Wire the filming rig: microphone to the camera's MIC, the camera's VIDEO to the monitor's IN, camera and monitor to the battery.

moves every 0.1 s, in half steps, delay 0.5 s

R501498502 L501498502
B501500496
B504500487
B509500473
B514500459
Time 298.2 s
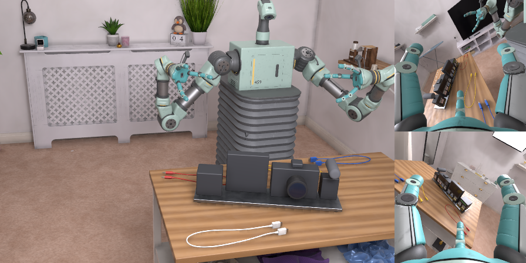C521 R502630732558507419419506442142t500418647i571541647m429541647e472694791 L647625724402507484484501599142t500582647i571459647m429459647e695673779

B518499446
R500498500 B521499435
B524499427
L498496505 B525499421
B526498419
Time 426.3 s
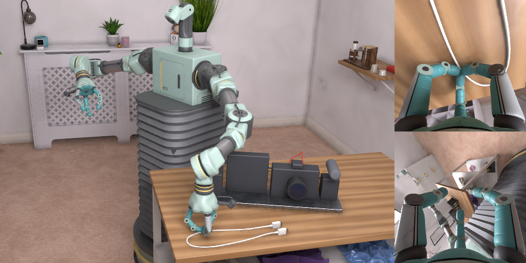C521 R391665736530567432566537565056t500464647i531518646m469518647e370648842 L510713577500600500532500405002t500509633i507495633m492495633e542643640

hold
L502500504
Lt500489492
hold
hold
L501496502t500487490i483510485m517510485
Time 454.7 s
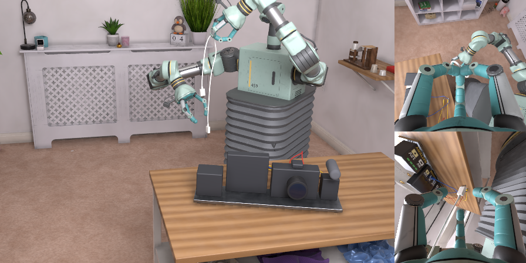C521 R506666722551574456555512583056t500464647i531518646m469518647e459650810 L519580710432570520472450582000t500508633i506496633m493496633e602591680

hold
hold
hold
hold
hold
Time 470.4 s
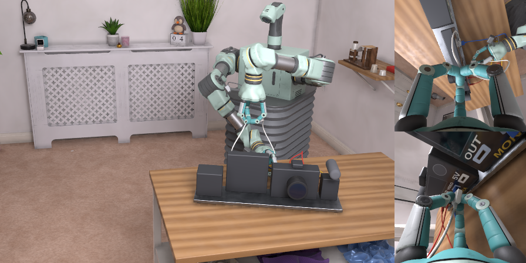C521 R581699657530520407501598521003t500481645i504501646m495501646e521637734 L550648646499600500483499599000t500508633i506496633m493496633e614604672

Re496520504 L508530489
hold
hold
R499496503
hold
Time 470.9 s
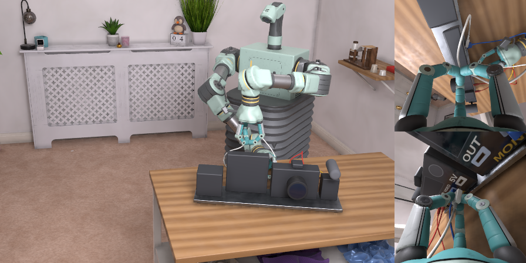C521 R581701654529517406497599517003t500481645i504501646m495501646e520643735 L551664640500600500484500599000t500508633i506496633m493496633e614614670

hold
hold
hold
R497496504 L498496505
L496496506
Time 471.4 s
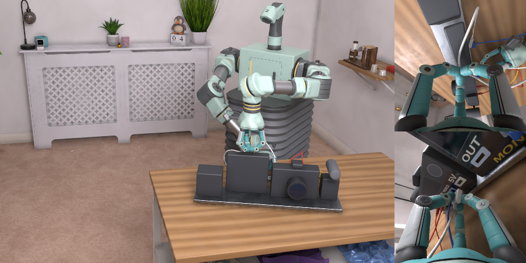C521 R581702654529517406496599516003t500481645i504501646m495501646e520644736 L551667638500600500484500599000t500508633i506496633m493496633e614615670

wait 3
R497498495497500499500 L500498504
R493498486495500498500e498522505 L500500504
R491500482494498496500e495532509 L500502504
R491500482492498497500e491536513 L500504504
R494498487e494532510
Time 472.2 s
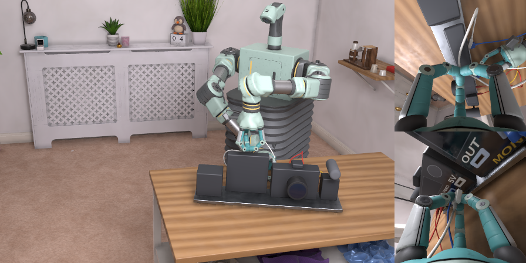C521 R580702654529517406496599516003t500481645i504501646m495501646e519644736 L551667639500600500484500599000t500508633i506496633m493496633e614615670

R496498488e497526508 L500502504
R501496493e498520505 L502502504
R506496495499500498500e504516503 L502502504
R508496498e504518503 L500502504
R509496500e501522506 L500502504
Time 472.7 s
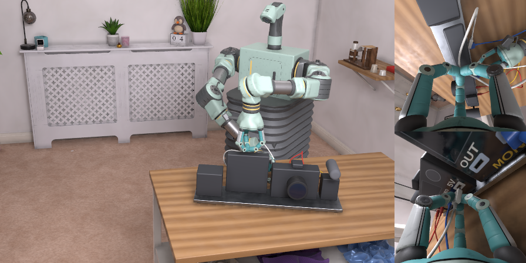C521 R579702650530513405497599512003t500481645i504501646m495501646e518648737 L551668639500600500484500599000t500508633i506496633m493496633e614616670

R509496500e501520506 L500502504
R506496499e501520506 L500502504
R502496499e498516505 L500502504
R496496497e493516508 L500502504
R494496496e491516509 L502502504
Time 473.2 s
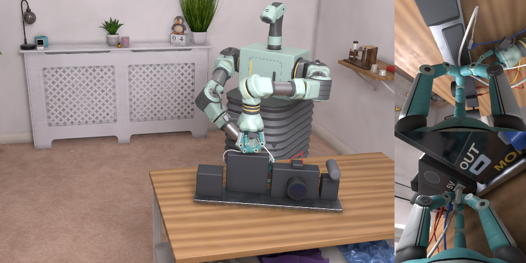C521 R580702649530512405498599512003t500481645i504502646m495501646e518652738 L551669639500600500484500599000t500508633i506496633m493496633e614616670

R494496496e493514508 L502502504
R494496496e497508504
Re499506503
hold
L499498503
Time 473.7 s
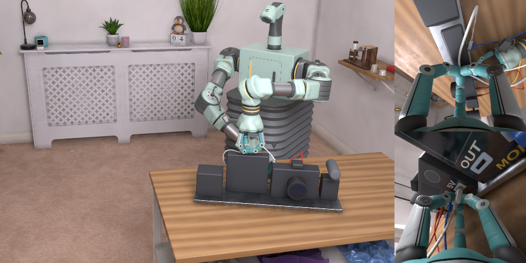C521 R580702649530512405498599512003t500481645i504502646m495501646e517655740 L551670639500600500484500599000t500508633i506496633m493496633e615617669

hold
hold
hold
L500508504
R496496496 L502518504
